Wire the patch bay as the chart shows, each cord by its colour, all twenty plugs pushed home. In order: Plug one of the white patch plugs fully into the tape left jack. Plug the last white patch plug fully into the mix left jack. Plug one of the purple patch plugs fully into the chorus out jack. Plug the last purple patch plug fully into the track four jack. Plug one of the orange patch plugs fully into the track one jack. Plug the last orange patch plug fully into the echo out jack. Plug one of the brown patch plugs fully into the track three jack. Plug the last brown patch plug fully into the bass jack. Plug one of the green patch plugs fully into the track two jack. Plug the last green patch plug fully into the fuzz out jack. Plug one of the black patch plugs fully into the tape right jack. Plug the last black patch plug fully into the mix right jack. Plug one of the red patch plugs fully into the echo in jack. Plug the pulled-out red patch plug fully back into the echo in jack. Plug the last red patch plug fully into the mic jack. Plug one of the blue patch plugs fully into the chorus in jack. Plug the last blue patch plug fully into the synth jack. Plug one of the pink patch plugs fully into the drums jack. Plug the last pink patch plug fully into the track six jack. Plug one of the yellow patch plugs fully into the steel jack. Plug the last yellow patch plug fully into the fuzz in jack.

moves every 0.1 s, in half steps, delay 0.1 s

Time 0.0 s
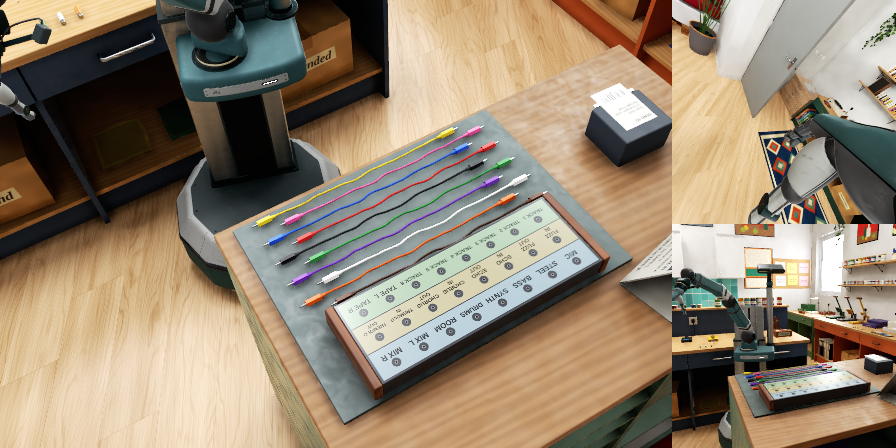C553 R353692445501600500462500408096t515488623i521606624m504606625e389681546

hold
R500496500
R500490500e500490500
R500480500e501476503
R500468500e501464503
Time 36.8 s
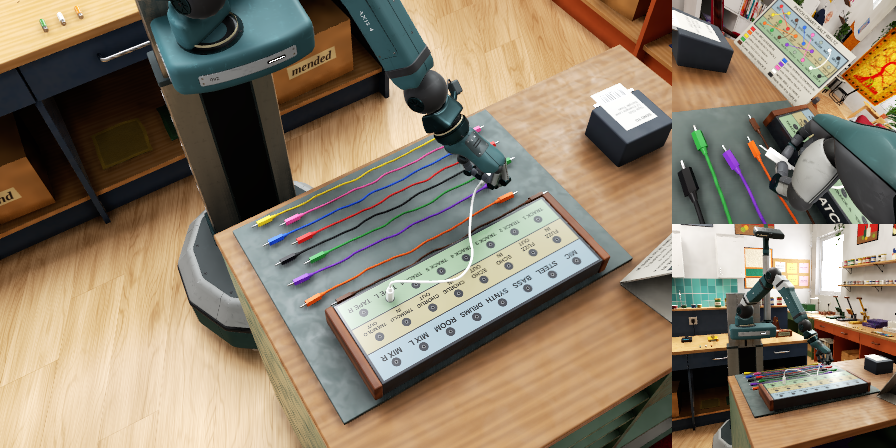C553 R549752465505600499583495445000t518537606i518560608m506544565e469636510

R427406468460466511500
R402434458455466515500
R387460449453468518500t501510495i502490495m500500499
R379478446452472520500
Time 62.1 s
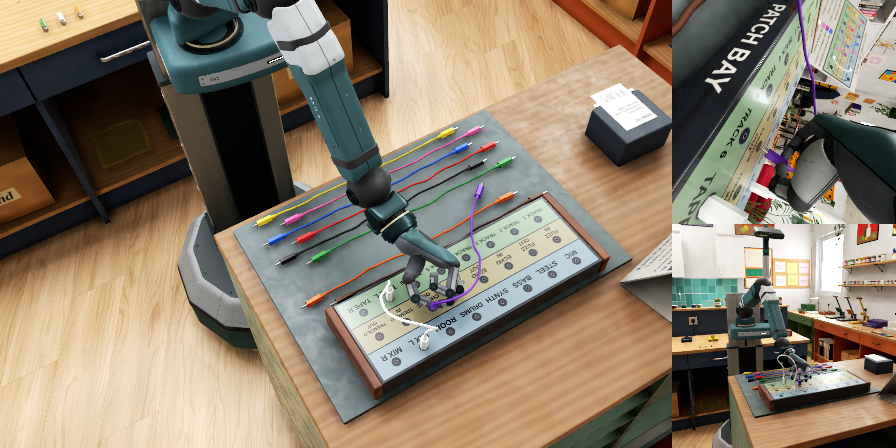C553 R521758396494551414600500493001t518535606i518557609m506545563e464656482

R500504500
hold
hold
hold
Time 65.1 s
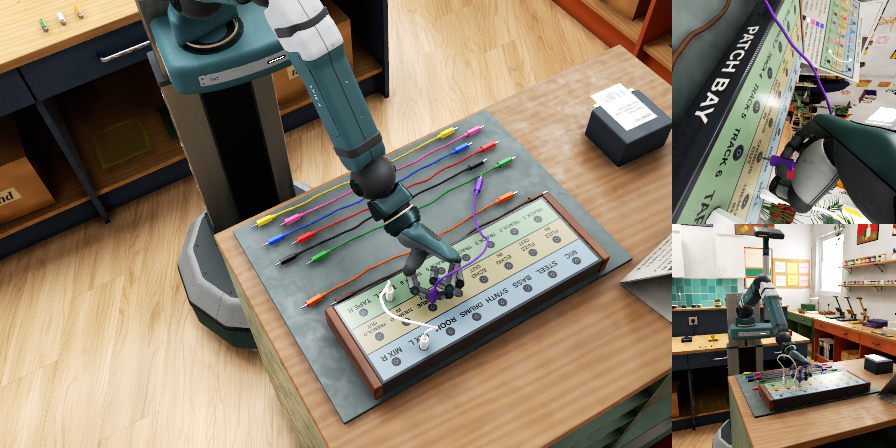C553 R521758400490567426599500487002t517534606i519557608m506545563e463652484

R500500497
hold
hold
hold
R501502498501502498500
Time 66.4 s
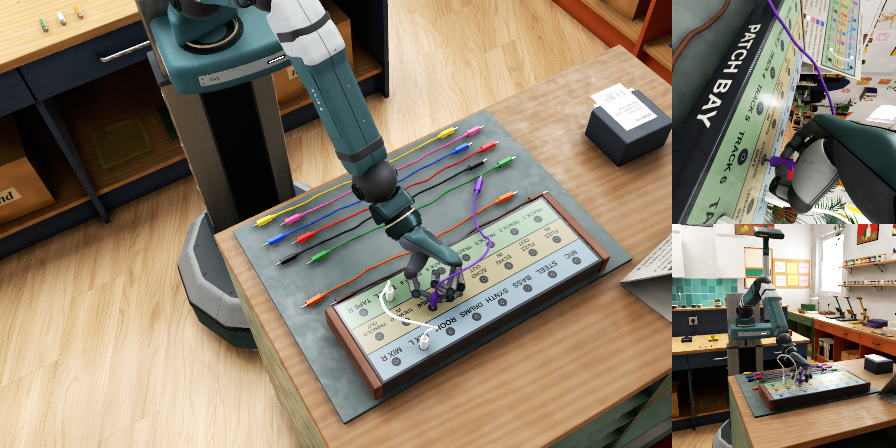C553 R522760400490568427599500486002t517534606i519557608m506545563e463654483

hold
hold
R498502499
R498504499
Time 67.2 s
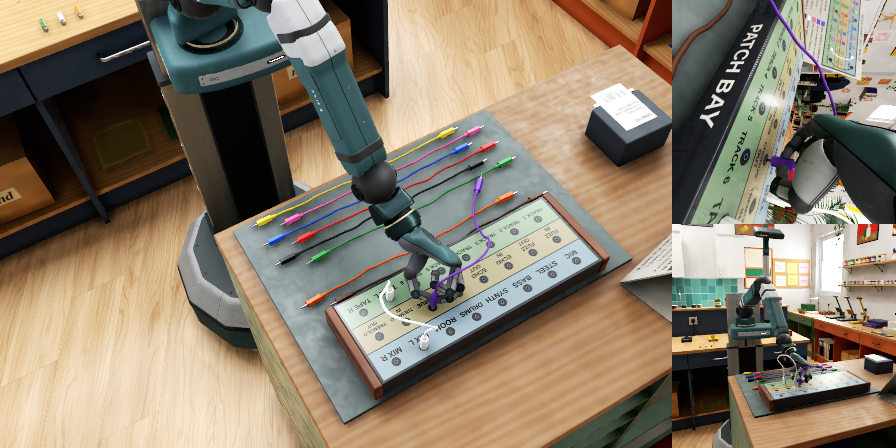C553 R521761400490568427599500486002t516535606i518557608m506545563e464654483

R496508499t501509496i502491495
R494508501t501510495i502490494
R496510502t502511495i502489494
R497512500
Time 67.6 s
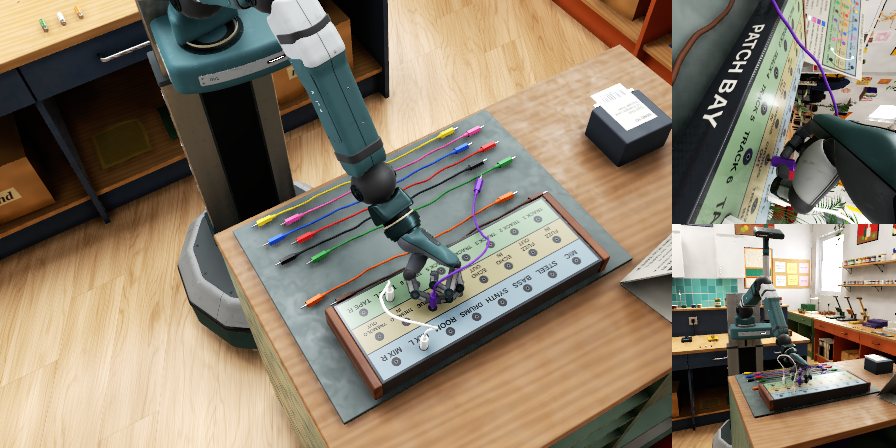C553 R521761400490568427599499486001t516535606i520557608m506545563e464654483

Rt503511495
R494510501
R494510501
hold
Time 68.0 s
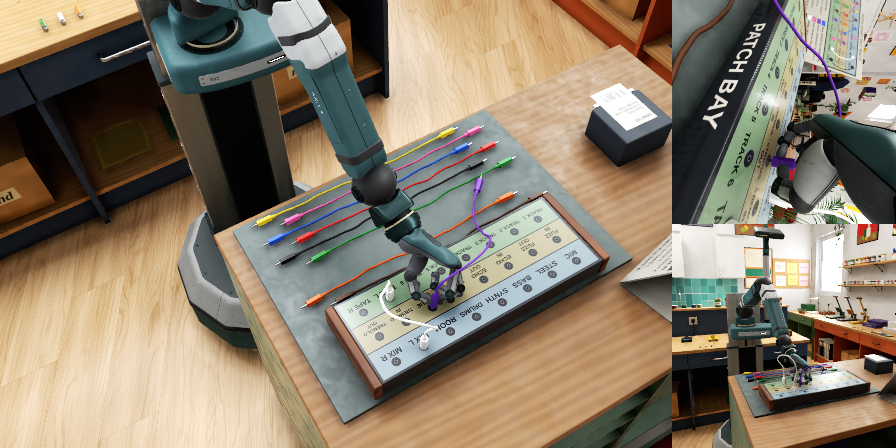C553 R521762400490568427599499486001t515535606i525556608m506545563e464655483

hold
R494506501t502506497i496492495
R494502501t500500499i500499500
R496498499t500498500i501502500
R497494498t500495501i502504500
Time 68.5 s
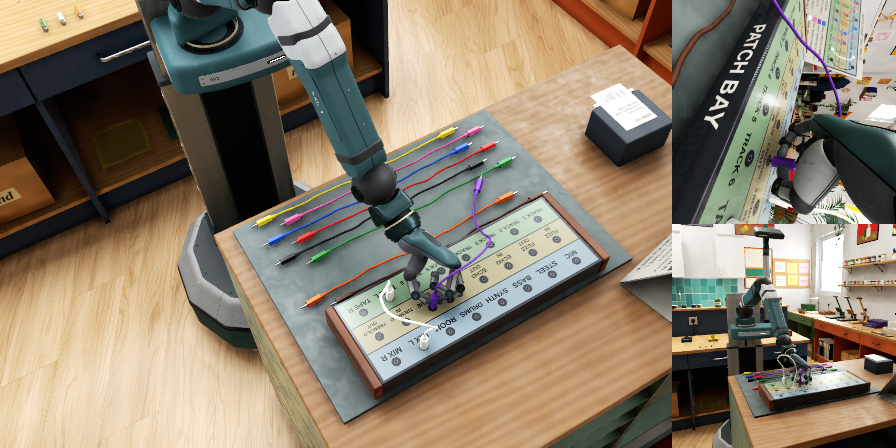C553 R521762400490568427599500486003t515534606i526558609m506545563e464654483

R498478496500500500500t500496500i501504499
R499464494i501504500
R501468496t501500500i497503500m500499505
R502482497t503501500i495502500m500499506
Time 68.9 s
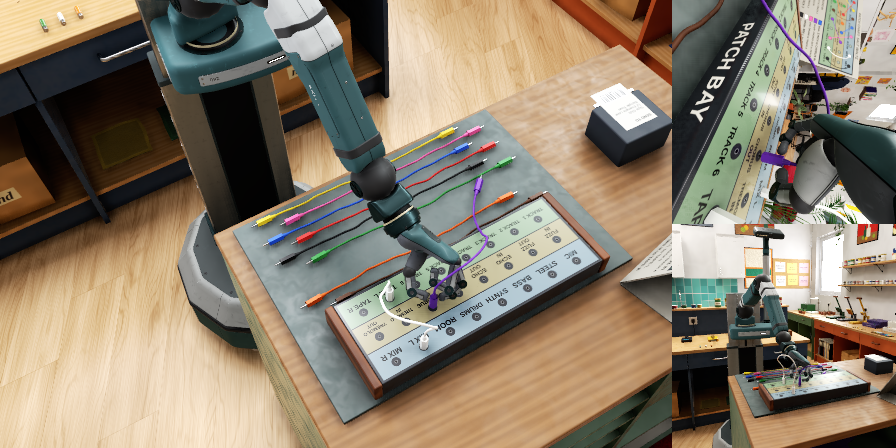C553 R521756399490568427599500486009t515530606i526562609m506545564e462651484

Ri494501500m500500507
R500498500i496500500m500500508
Rm500500509
Ri498500499m499500508
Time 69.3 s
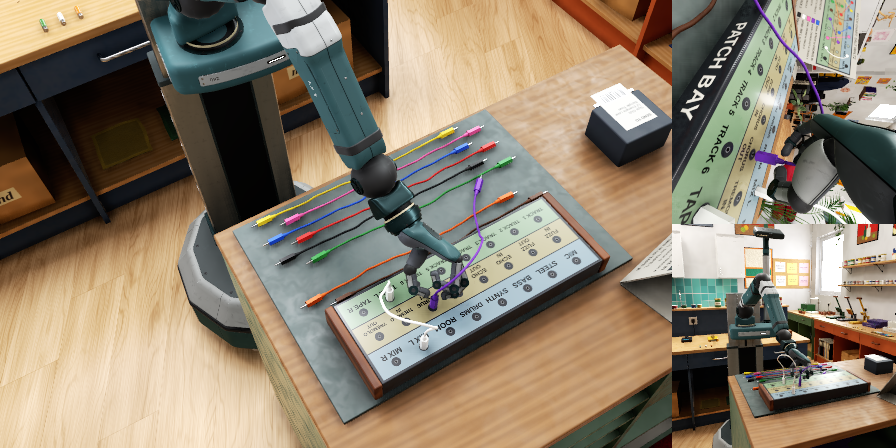C553 R521755399490568427599500486008t517531606i520563608m507544574e462651484

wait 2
Ri499500500m500500502
hold
Rm501500500
Rm500500499
Rm500500498
Rm500500498
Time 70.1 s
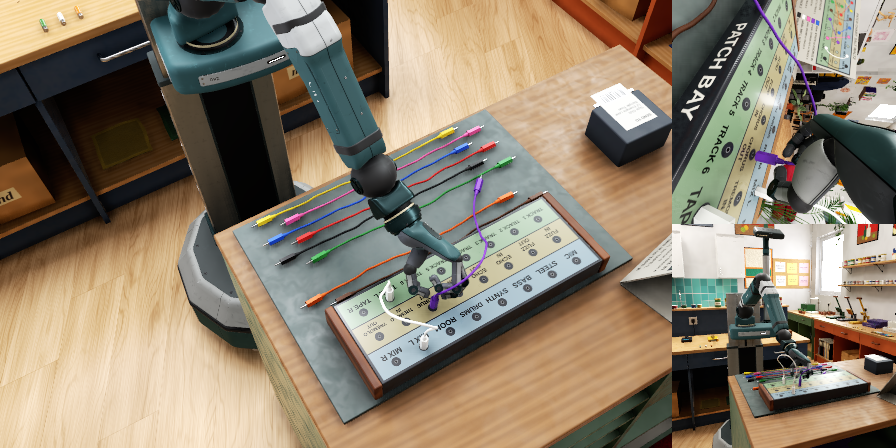C553 R521755399490568427599500486007t517531606i518563608m506543576e462651484

Rm500499498
Rm500499498
Rm500500498
hold
Rm500501499
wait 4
R500500497t500505500i500495500
hold
R500500497500500500500i500495500
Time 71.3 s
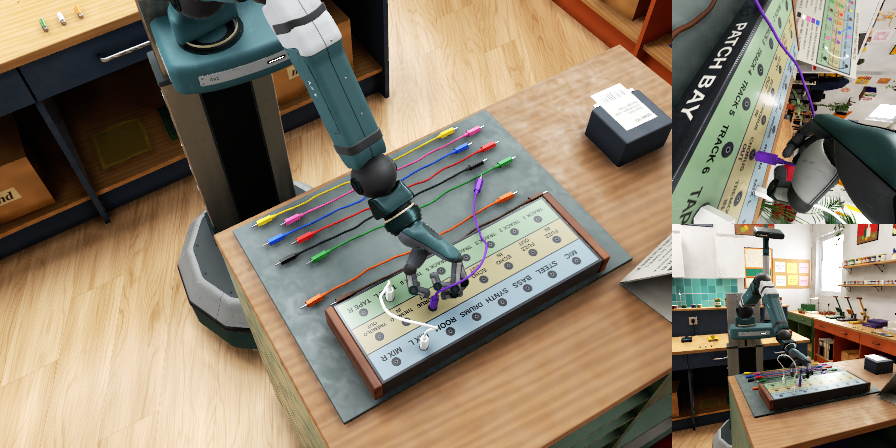C553 R521756399490568427599500486004t517533606i518561608m506544574e462651484

R498502499i500495500
Ri500495500
R498504499t500499500i501495500
R500504500t500496500i501495499
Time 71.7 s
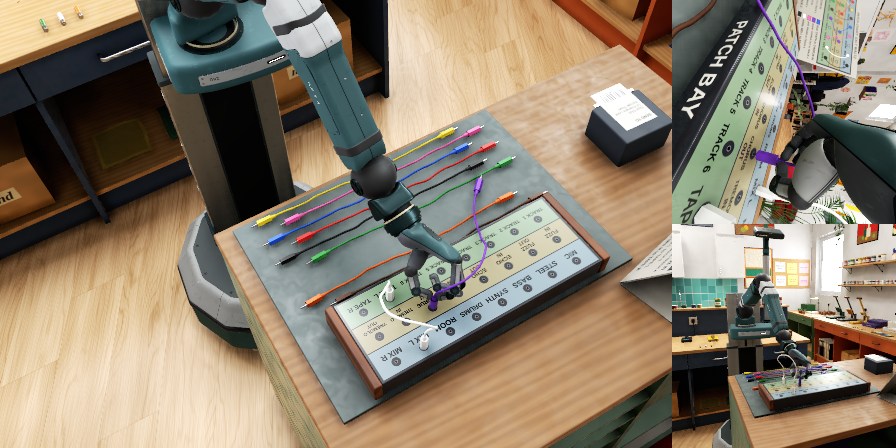C553 R521756398489568427599500485000t517536606i519555608m506544574e462651484

R500504500t501507496i502492495m500500499
Rt502517490i503485489m500500497
Rt503524485i504481484m500500497
Ri504480484m500500497
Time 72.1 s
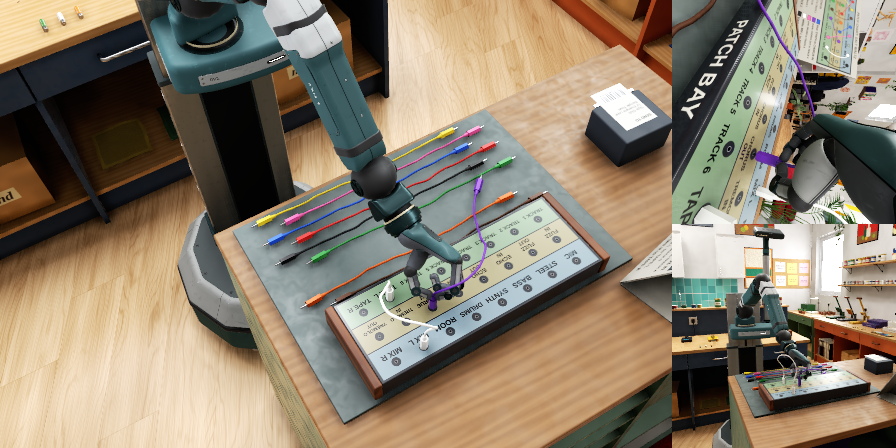C553 R521756398490568427599500485000t517536606i519553608m506544572e462651484

Rm500500497
R497504498t504523485i505479484m500500497
Rt504523484i505478483m500500497
hold
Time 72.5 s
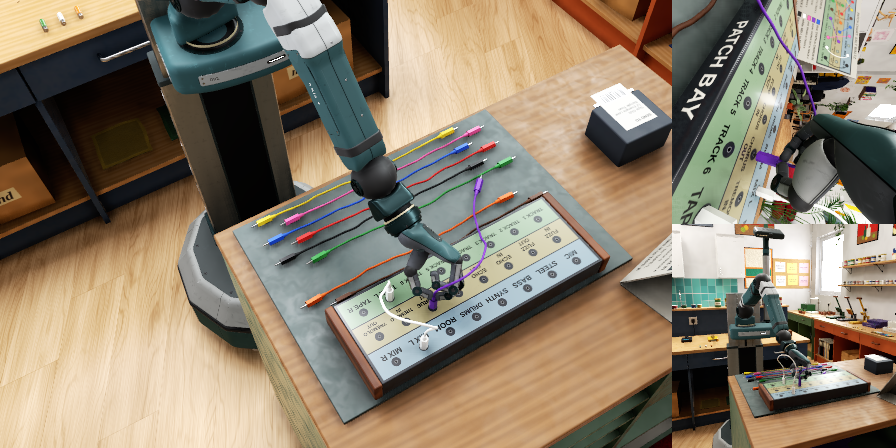C553 R521756398490568427599500485000t517537606i519554608m506544568e462651484

Rt504523484m500500497
hold
R497504500
R498504503m500501498
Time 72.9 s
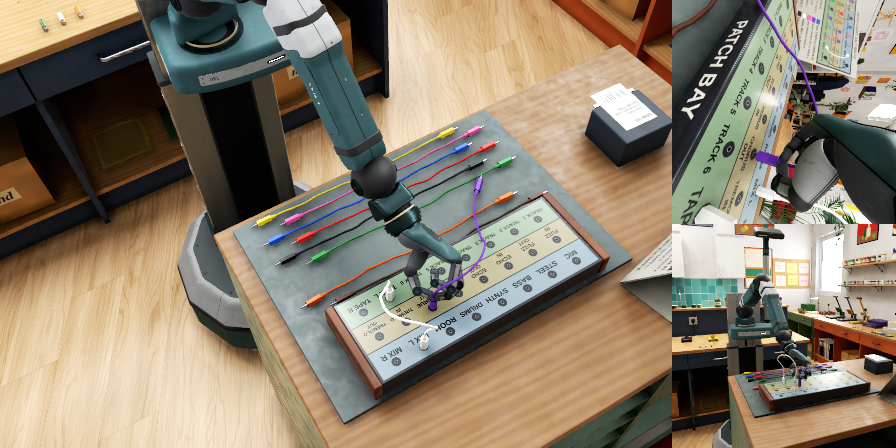C553 R521756398490568427599499485000t517537606i519554609m507544565e462651484

R499506504
R498510503
R499514502
R497516500
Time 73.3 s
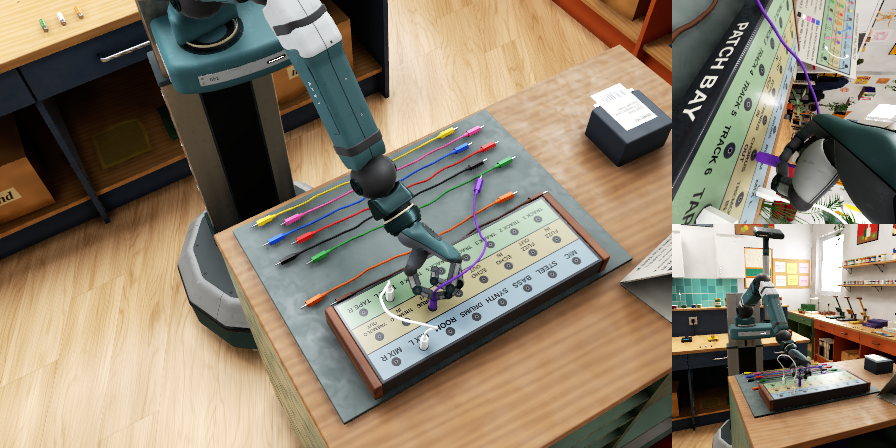C553 R521756399490568427599499486000t517537606i519554609m507545563e462651484

R497520500
R497522500
R496524499
R496526499
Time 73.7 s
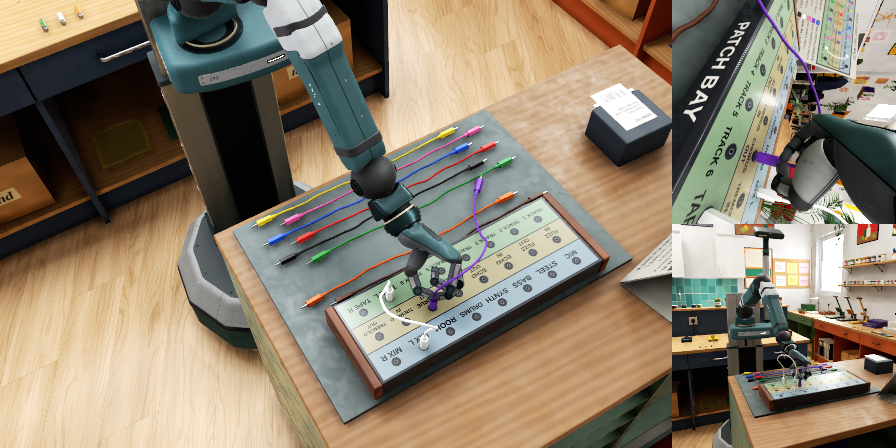C553 R521757399490567427599499485000t517538606i519554609m507545563e463652484

R494526501
R494528501
R497520500
R497502500
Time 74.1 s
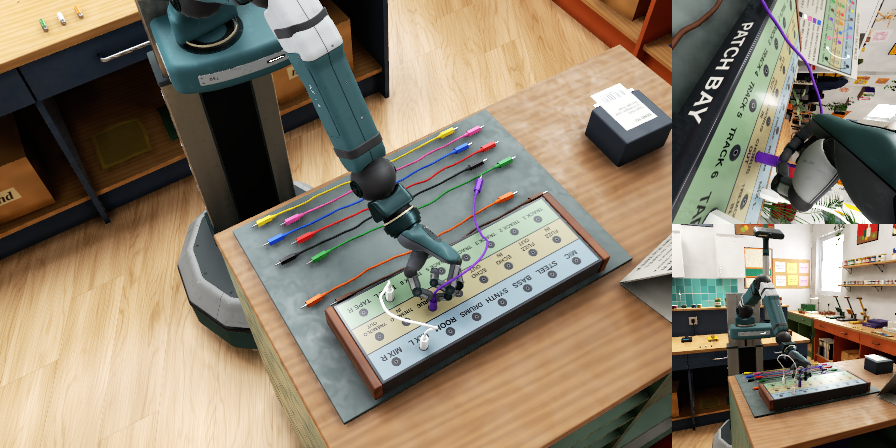C553 R521758399490568427599499485000t517537606i519554609m507545563e463652484

R499496502
hold
Rt505524483i506477481m500500499
hold
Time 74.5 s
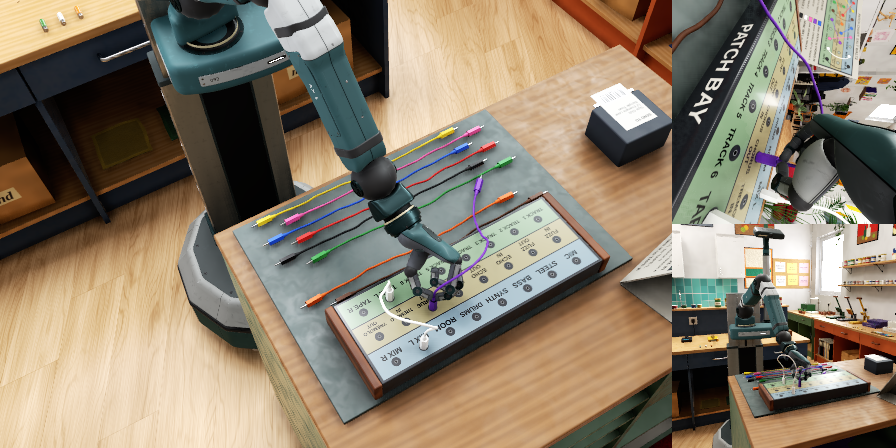C553 R521758399490568427599500486000t517538607i519554609m507545563e463652484

Rt504524483
Rt504521486i505480484m500500501
R498496499t502509494i502493492m500499505
Rt501494498i500507497m500501507
Rt500490501i499512499m500499509
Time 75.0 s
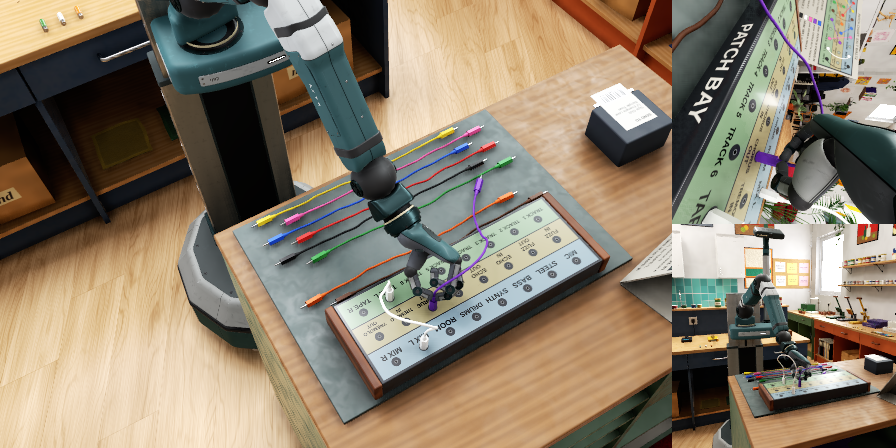C553 R521757399490568427599500486000t518538606i519555607m507544567e463652484

Rt499488502i498513501
Rt500493501i499508501m500499505
Ri500502500m499500504
Rt500500499
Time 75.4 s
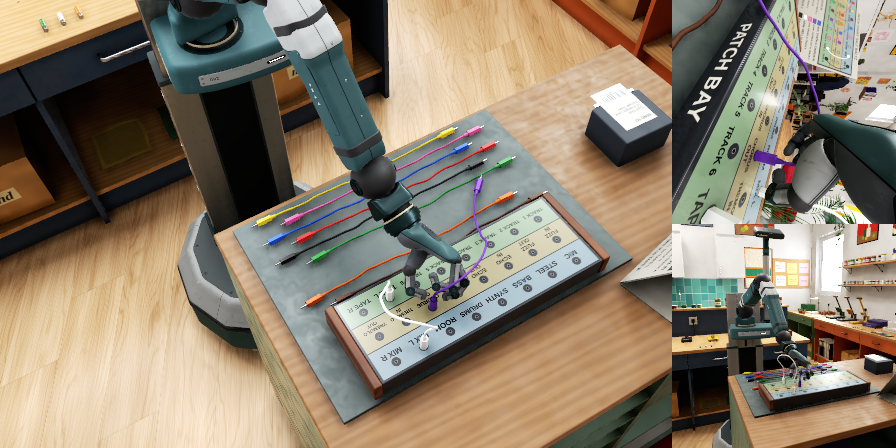C553 R521757399490568427599500486013t518527607i518567608m506543574e462651484

Ri500499500
R500500500
R502498501
R500496503
R500486510500498500500
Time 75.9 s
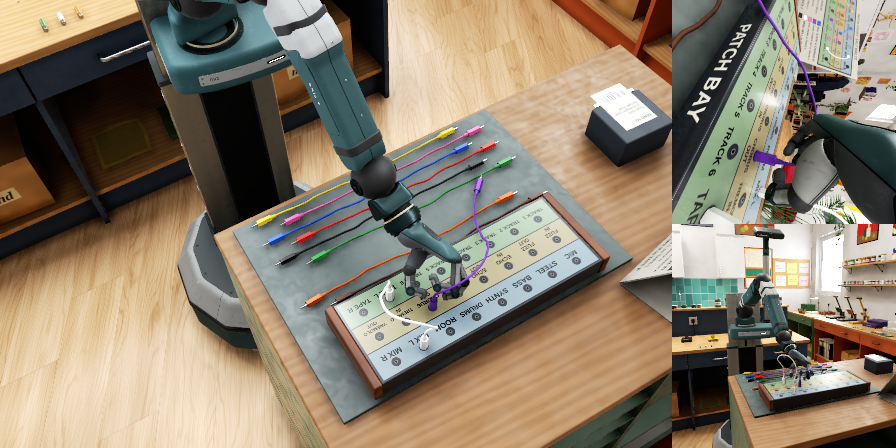C553 R521757399490568427599500486013t517527606i518566608m506543575e462651484

R502474518m501500500
R503456527500496500500
R504438530
R492440536500498500500m500501499
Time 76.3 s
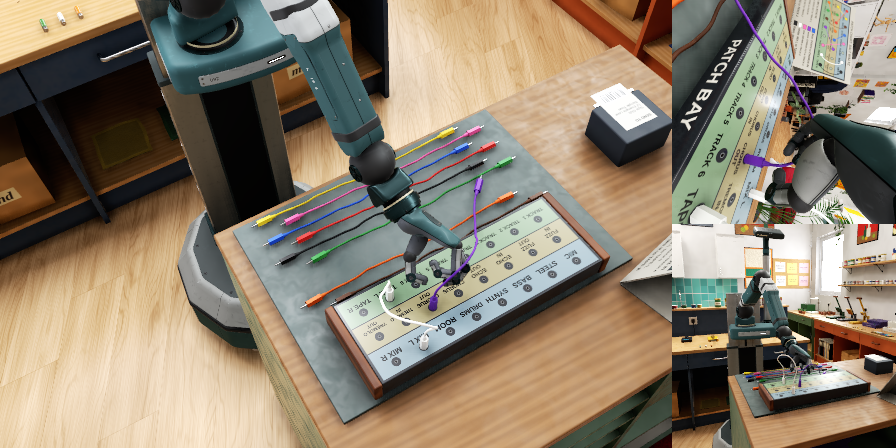C553 R522746405492568427599499488012t517527606i518566608m507543575e460644489

R474458548
R452474564503500500500
R437474578
R429468590504502498500
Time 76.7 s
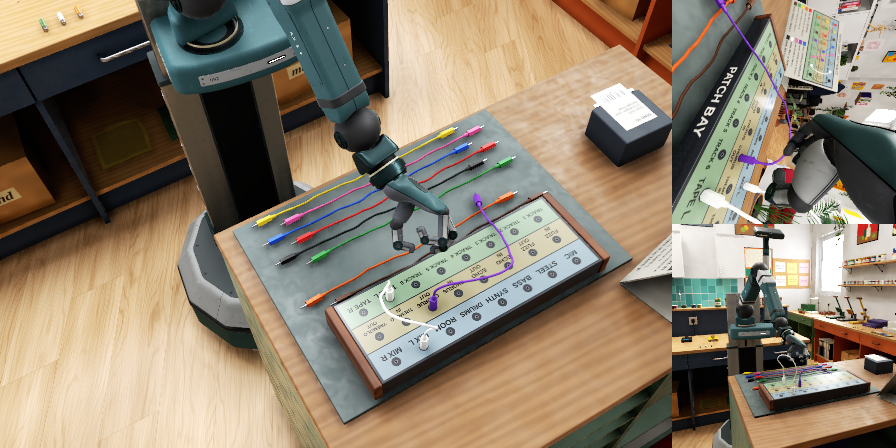C553 R513740417492568427599499488013t517527606i518566608m506544574e454632498

R425466599504502498500m500499500
R451470605513504495500
R494476609528506488500
R543486599540510484500
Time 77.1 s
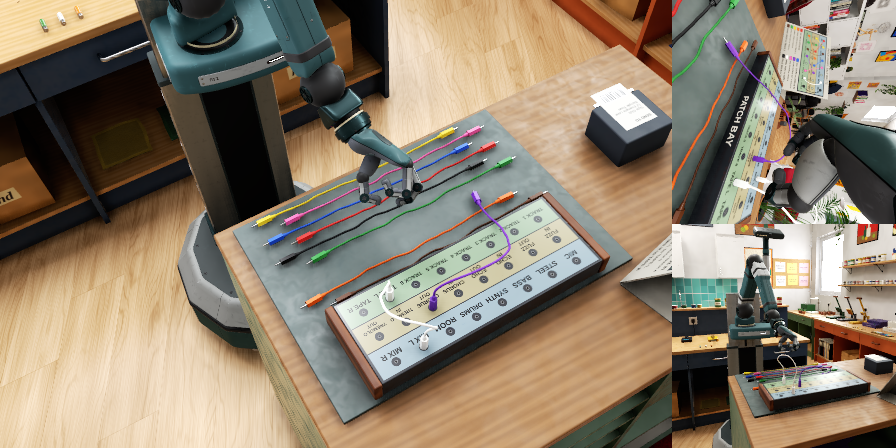C553 R505734443495578438599494485012t517527606i518566608m506543574e445621512

R582498585547512482500
R608506572549516483500
R618510566549518486500
R620516565550520489500
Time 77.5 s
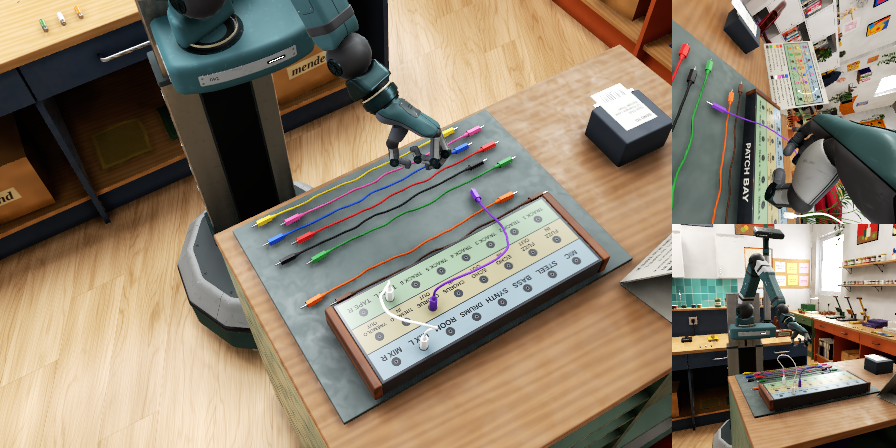C553 R527736458499595468595491470012t517527606i518566608m506543574e450621516

R621526564547524492500
R609552557542524493500
R590580549535522495500
R559596534524518497500
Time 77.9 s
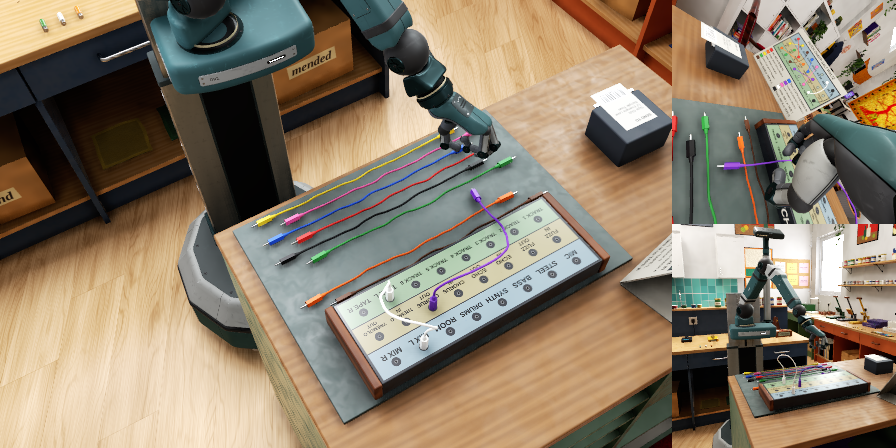C553 R545746468499600493589498455012t517527606i518566608m506543574e465631513

R527598517512510496500
R508584506504506498500
R502564501503504500500
R500540503
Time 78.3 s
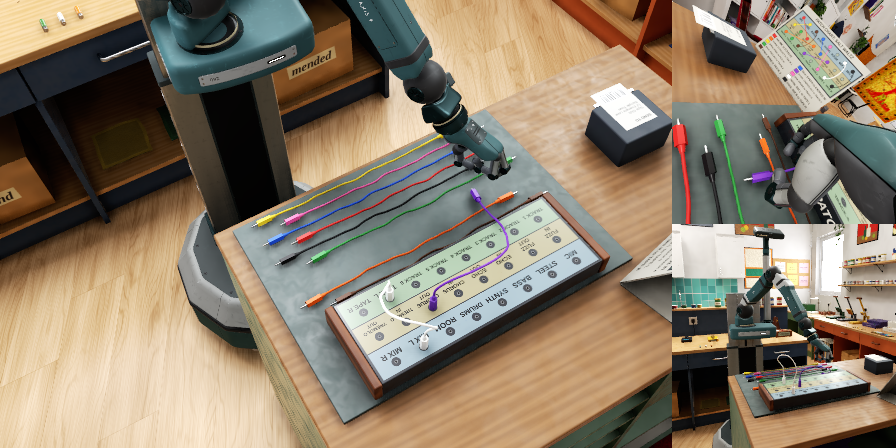C553 R549763470500600500587500450012t517527606i518566608m506543574e475641509

hold
hold
hold
R500502497498498499500t500499500i500501500
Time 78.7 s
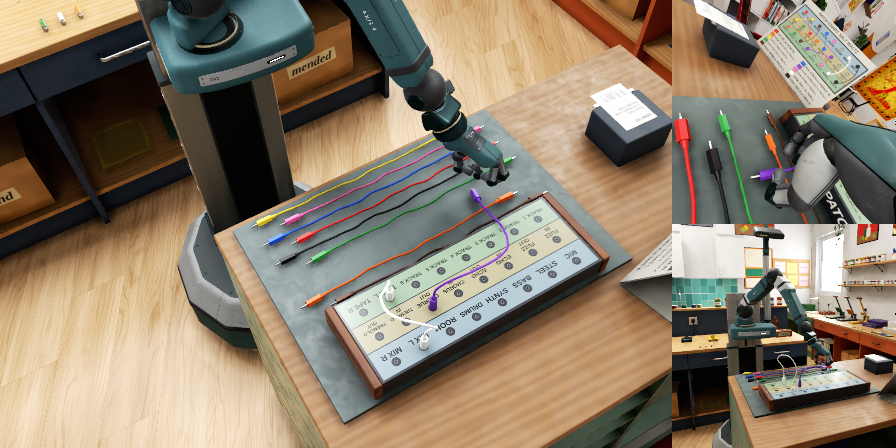C553 R549765471500600500587500450012t517527606i518566608m506543574e476643508

R501506496490488503500t499497500i499503500
R500510493484478506500
R500512493480472508500t500498500
R500514493480472508500i500501500
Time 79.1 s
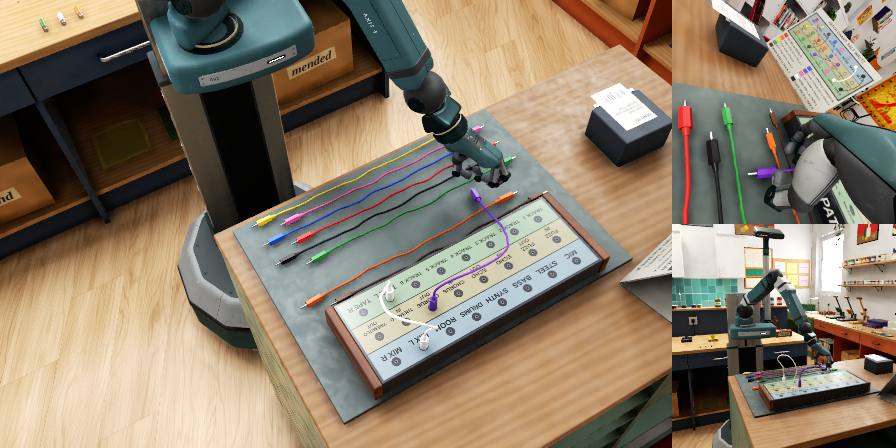C553 R549767469497599490593499462016t517525606i517569608m506543574e477644508

R500514493480472508500
R501516491480474508500
R500526493487484505500
R497534493
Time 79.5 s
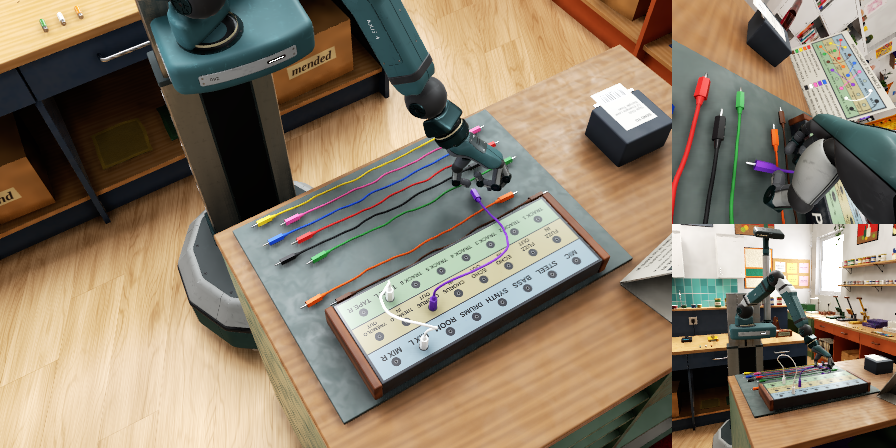C553 R549772467495597476598500479017t517525606i517569608m506543574e479647507

R499532494
R500524497
R500516500
R500510500
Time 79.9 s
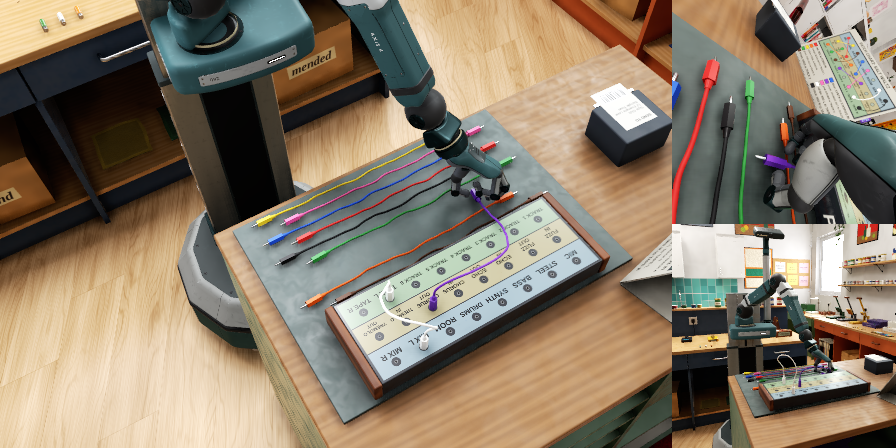C553 R549777466495597476598500479017t517525606i517569608m506543574e481651505

hold
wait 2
Rt500505500i500495500
hold
Ri501495500
